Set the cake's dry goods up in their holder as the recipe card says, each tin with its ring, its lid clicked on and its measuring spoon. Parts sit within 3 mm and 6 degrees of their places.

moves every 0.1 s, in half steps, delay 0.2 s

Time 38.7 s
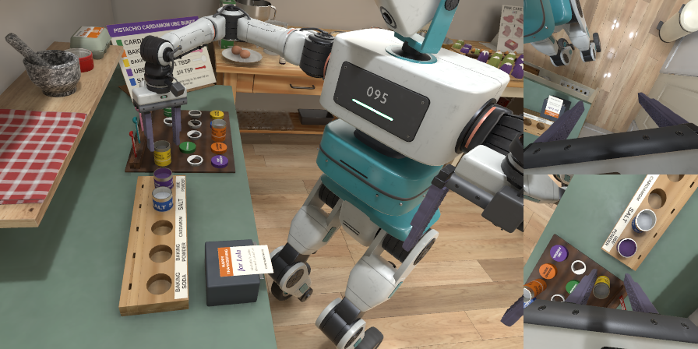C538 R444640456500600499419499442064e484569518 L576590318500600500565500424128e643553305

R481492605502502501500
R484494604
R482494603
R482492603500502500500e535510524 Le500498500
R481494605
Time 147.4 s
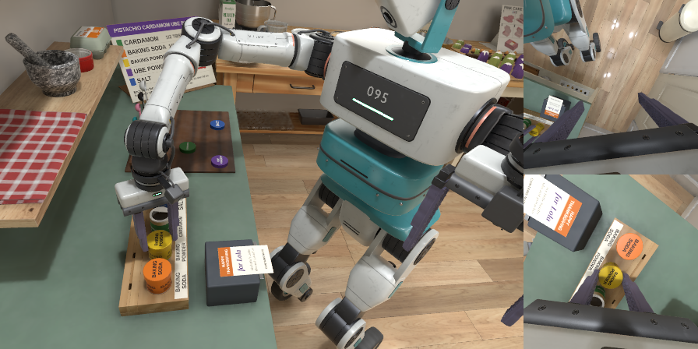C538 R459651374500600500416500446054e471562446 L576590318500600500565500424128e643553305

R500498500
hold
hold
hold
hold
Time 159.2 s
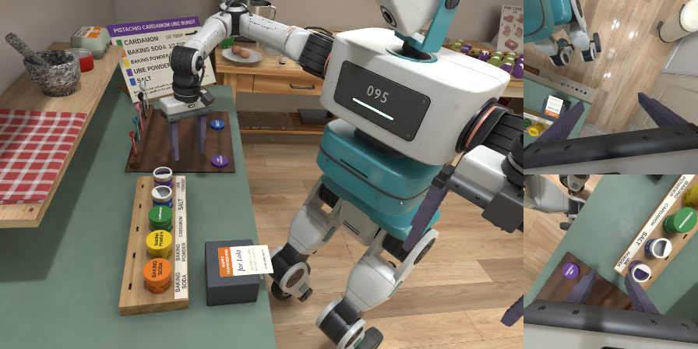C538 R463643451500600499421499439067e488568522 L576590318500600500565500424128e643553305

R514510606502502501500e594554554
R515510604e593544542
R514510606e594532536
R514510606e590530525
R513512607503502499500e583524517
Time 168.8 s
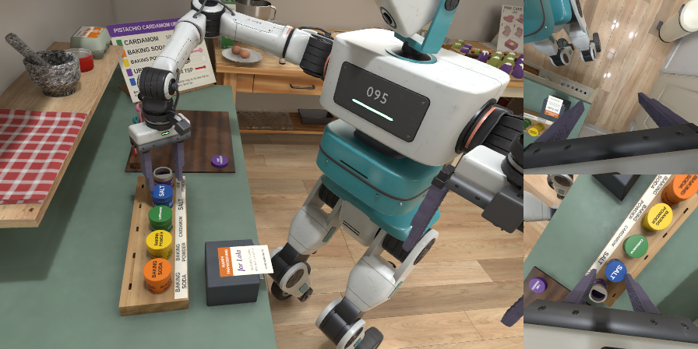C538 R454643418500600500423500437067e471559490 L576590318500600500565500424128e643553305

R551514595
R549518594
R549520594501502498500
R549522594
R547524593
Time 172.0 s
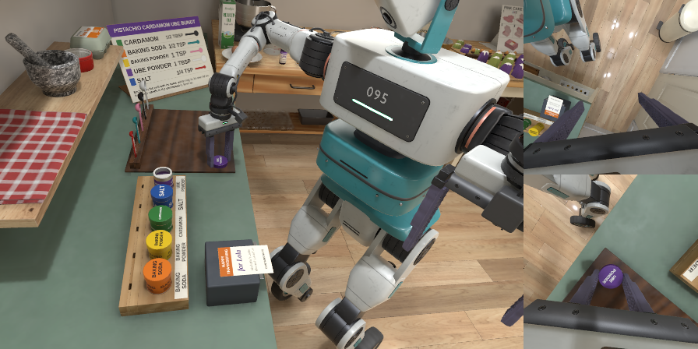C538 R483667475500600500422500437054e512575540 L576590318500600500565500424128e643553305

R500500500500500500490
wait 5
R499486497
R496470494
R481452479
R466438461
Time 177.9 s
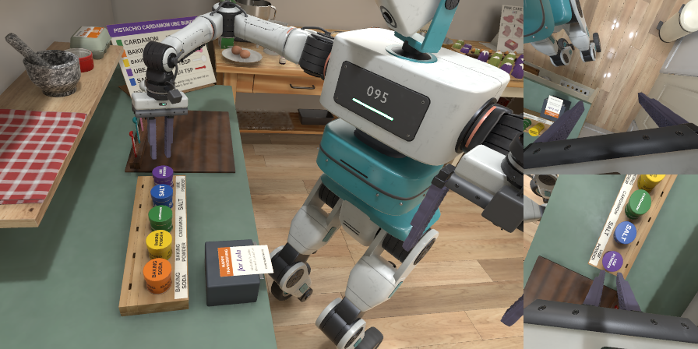C538 R445641441495599490410491457027e481566514 L576590318500600500565500424128e643553305

R490494524488534505500
R489496526488534505500
R491498527487532504500
R489498526487532504500
R489498526487532504500
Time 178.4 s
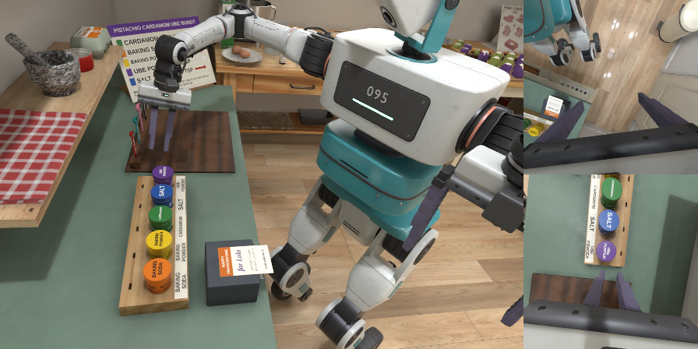C538 R442639448485597481402483489027e490569525 L576590318500600500565500424128e643553305

R489498526488532505500
R489498526488534505500e537518525
R489498526487534504500
R489498526487532504500
R490498529488532505500
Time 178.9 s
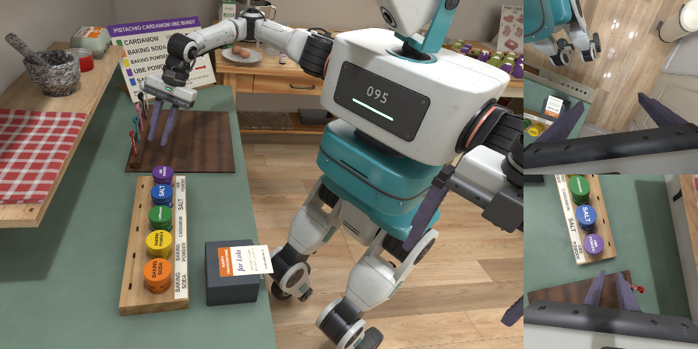C538 R439639456474593475405479523027e499573533 L576590318500600500565500424128e643553305

R490496529488534505500
R488498528487532504500
R488498528487532504500
R490498529487532504500e529516510
R490498529488534505500e527518509
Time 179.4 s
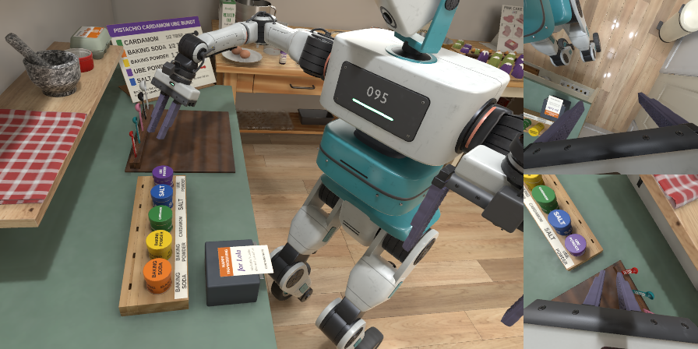C538 R436638463461588474418480554027e509576539 L576590318500600500565500424128e643553305

R487498530488534505500
R487500530487532504500
R487500530487532504500
R488500528488532505500
R488500528488534505500
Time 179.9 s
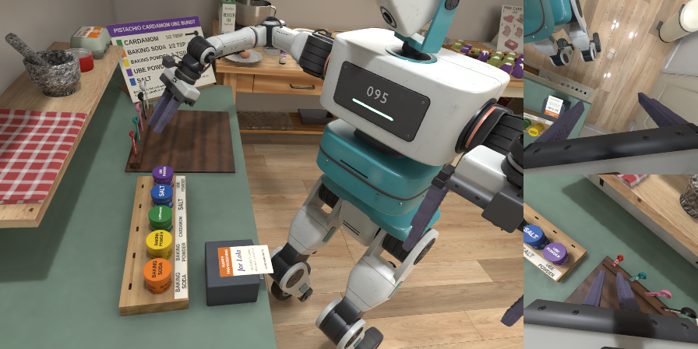C538 R433638471450583477440485579027e517580542 L576590318500600500565500424128e643553305

R487502530487534504500e517518502
R487502531487532504500
R485504530488532505500
R482508531488532505500
R477514533491526504500
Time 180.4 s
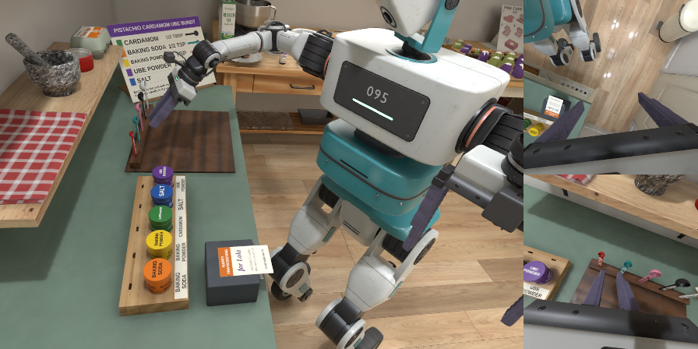C538 R429638480440579485469494595027e522583543 L576590318500600500565500424128e643553305

R473522531495518502500
R476520517497510501500
R484516505
R493508501
hold
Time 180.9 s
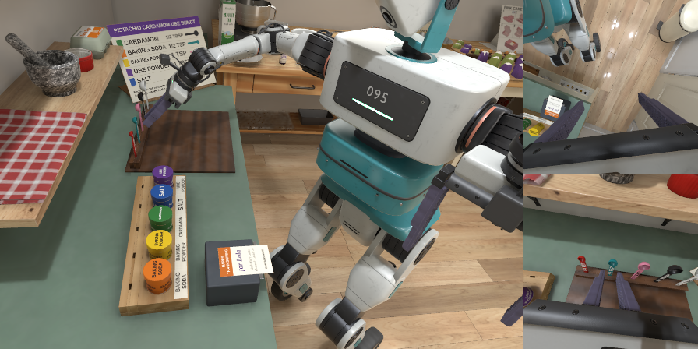C538 R423643486436576492487500599027e522584543 L576590318500600500565500424128e643553305

R500500500
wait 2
R493508501
R485516499e488502496
R479524498e481504493
R475528496e475496492
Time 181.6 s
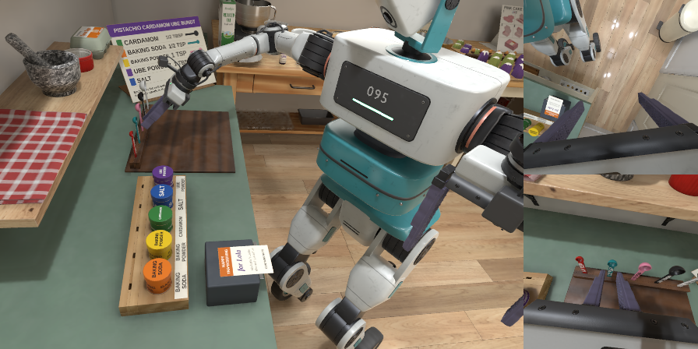C538 R421645487436576492487499599027e520584542 L576590318500600500565500424128e643553305

R475530496e470484492
R477528497500500500489e469476491
R483522498e475480492
R490514497e483486494
Re494492499
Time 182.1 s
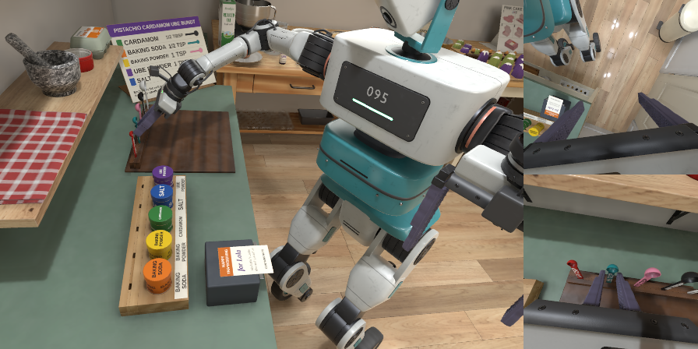C538 R415652486436576492486499599026e513581540 L576590318500600500565500424128e643553305

hold
R500500500
R500500500500500500484
R500500500
hold
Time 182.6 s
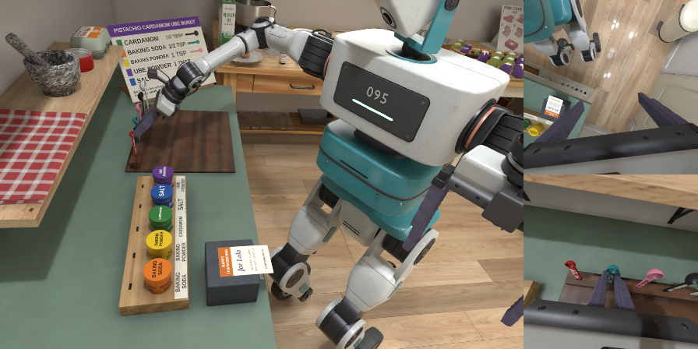C538 R414653485436576492486499599013e511579539 L576590318500600500565500424128e643553305

hold
R500486500
R498472499
R499460497
R501452494
R513448469
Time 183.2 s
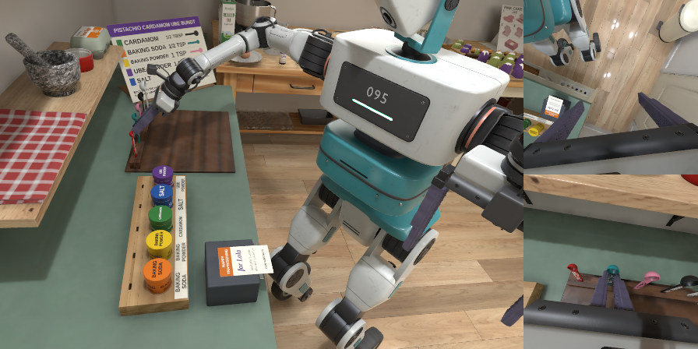C538 R414649485436576492486499599013e511579539 L576590318500600500565500424128e643553305

R527450442
R536460420500498500500
R539470408
R540480402
R538486398499498502500
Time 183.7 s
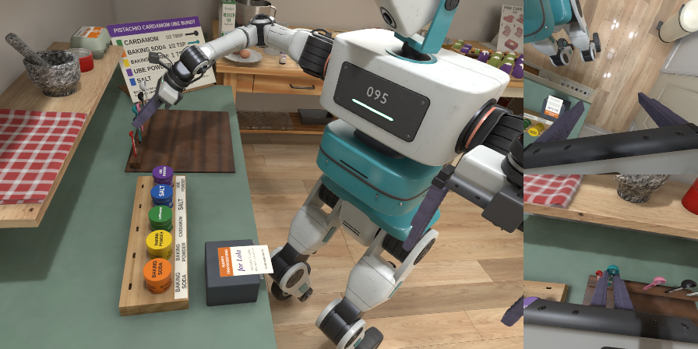C538 R420636471436576491486500599013e509578538 L576590318500600500565500424128e643553305

R532492395
R526494394
R519498391500498500500e417458411
R514498391e422454401
R513496393e433458393
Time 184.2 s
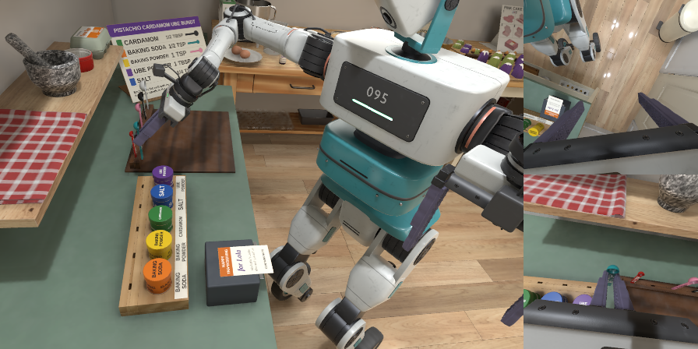C538 R429633442435576490485500599013e489570524 L576590318500600500565500424128e643553305

R516496392498498499500e446466393
R517494390
R519494391499496502500
R522494393
R522494394
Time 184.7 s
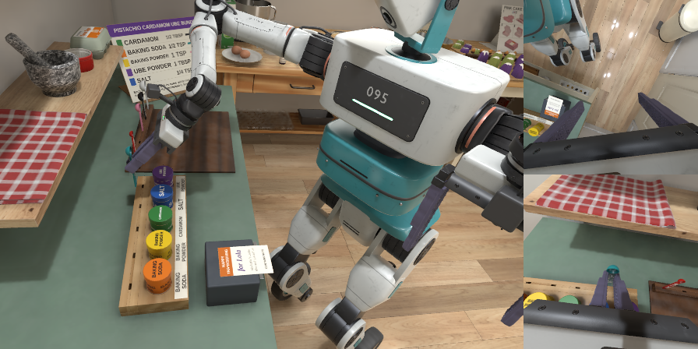C538 R434632412435576489484500599013e472560494 L576590318500600500565500424128e643553305

R522494393e494490392
R522496393499498502500e503492392
R522496393e510498395
R522500393e517506399
R523506395497496501500e523512400
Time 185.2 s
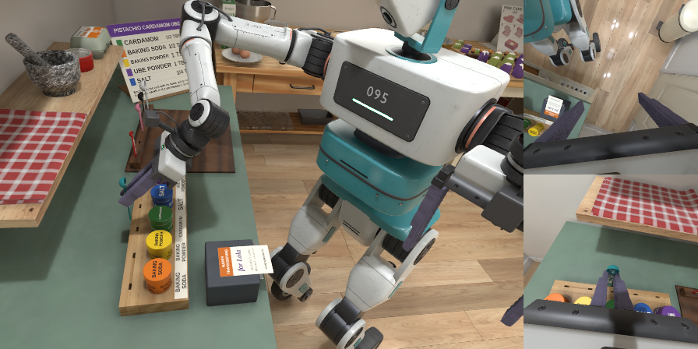C538 R440631382434575489482499598013e469557463 L576590318500600500565500424128e643553305

R524510398
R520520411
R515534429
R508540457
R502542483
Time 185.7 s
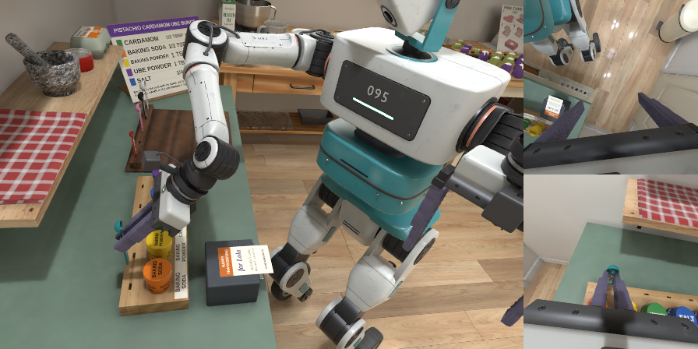C538 R446635356435575488481500598013e475561436 L576590318500600500565500424128e643553305

R498534499
R499522502
R499510502
hold
hold
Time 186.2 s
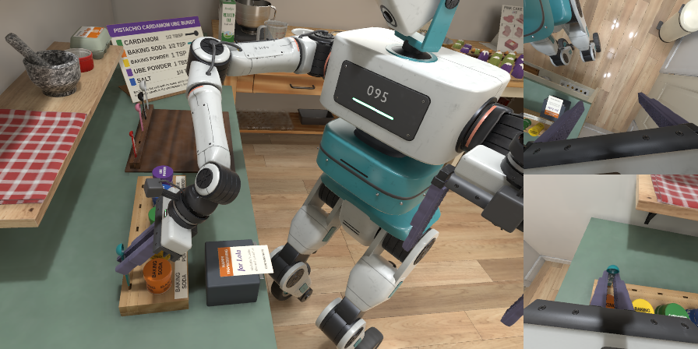C538 R447643352434574487481501598013e478567430 L576590318500600500565500424128e643553305

hold
R500500500502500501500
hold
hold
hold
R500504500
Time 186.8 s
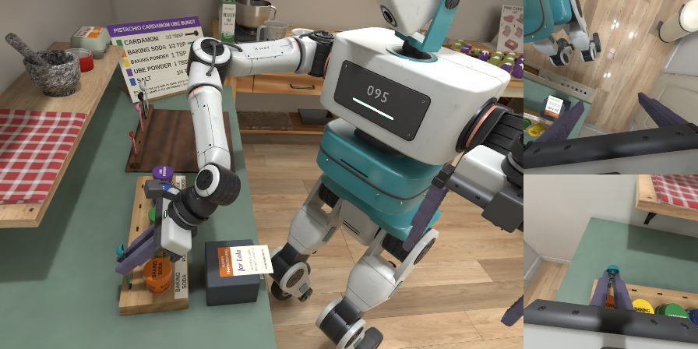C538 R447643352434574487481500598013e478568430 L576590318500600500565500424128e643553305

R500508500
R500510500
R502512501
R502512501
R500510500
R498510499
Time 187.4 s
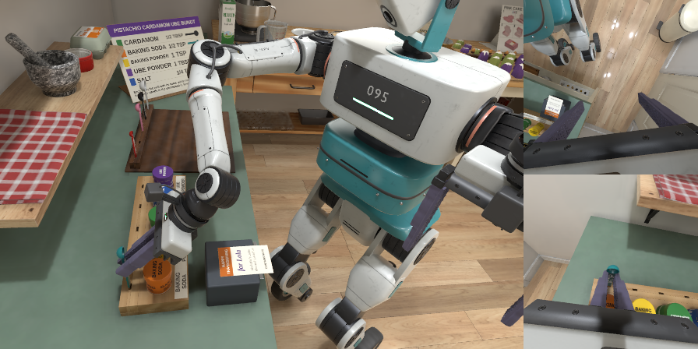C538 R447646352434574487481500598013e479569430 L576590318500600500565500424128e643553305

R500512500
R500512500
R500512500
R498512499
R498510499
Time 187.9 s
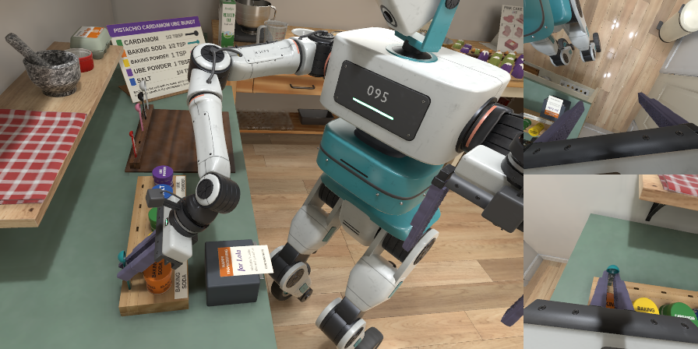C538 R447649352434574487481500598013e479571429 L576590318500600500565500424128e643553305

R497510501
R497510501
R497510501
R498506499
hold
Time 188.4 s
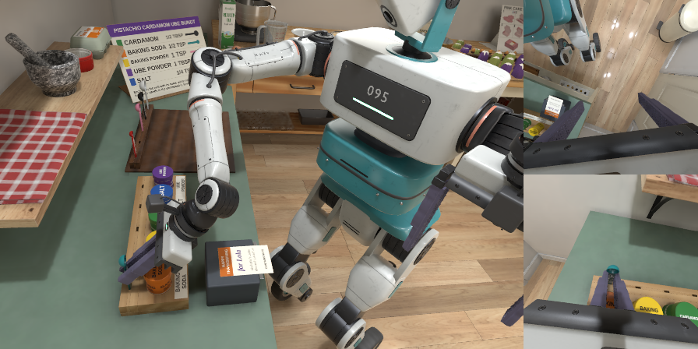C538 R447652352434574487481500598013e479573429 L576590318500600500565500424128e643553305

hold
R497502501500500500514
hold
hold
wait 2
R501500498
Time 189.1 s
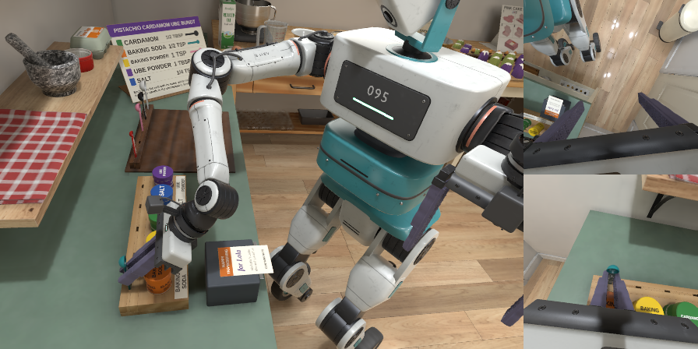C538 R447652352435575487481500598021e479573429 L576590318500600500565500424128e643553305

hold
hold
hold
R510488503
R521476504
R528466507
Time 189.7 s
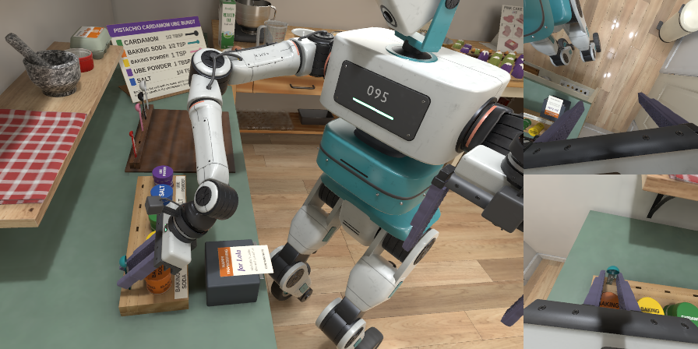C538 R447652352434574487481500598027e479573429 L576590318500600500565500424128e643553305

R531462513e496468509 Le500502500
R517470538
R496480565
R485484589
R483484601
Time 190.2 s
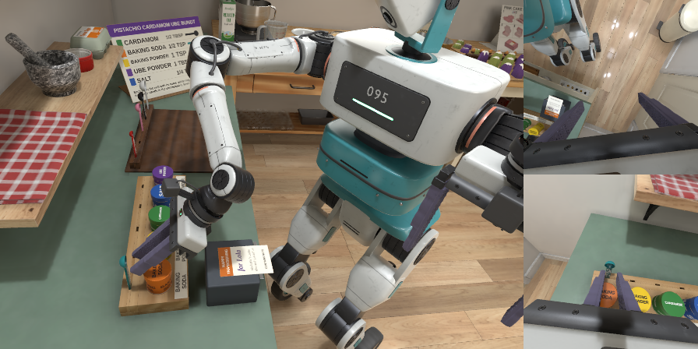C538 R453644356434574487480500598027e477566432 L576590318500600500565500424128e643553305

R483484606501502498500e472476596
R481484605e479476599
R481486605e487484603
R480486606e494490606
R480486606501504498500e502492608
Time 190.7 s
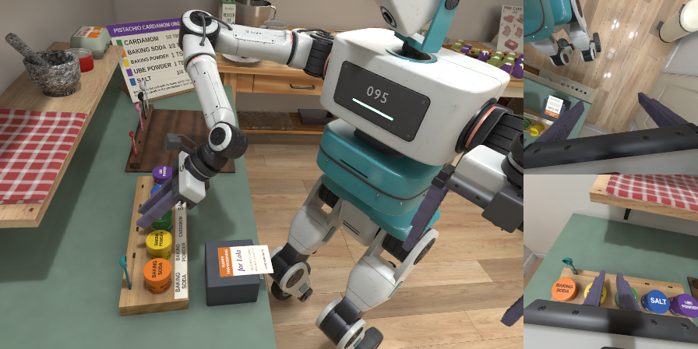C538 R449639383435574487481500598027e469560457 L576590318500600500565500424128e643553305

R481486605e511494613
R480490606
R480490606
R480494606503502499500
R478498606
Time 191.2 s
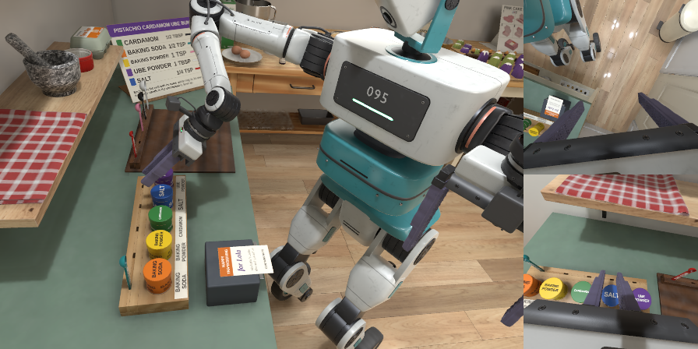C538 R443635412435575488482501598027e470559490 L576590318500600500565500424128e643553305

R477502605500504500500
R478506606
R478508606
R478508606503502499500
R478506607
